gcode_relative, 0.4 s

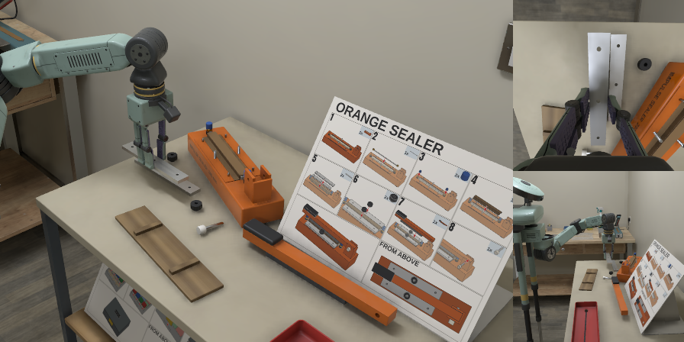R 642 -20 918, 0 -1 -100, 100 -3 0, 30. Base. Camera -86 -970 1630, 63 56 -53, 68 -73 3

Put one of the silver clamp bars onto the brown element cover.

G91 G1 X69.6 Y-42.3 Z31.4 A-0.1 B-0.1 C-9.2 S23.9
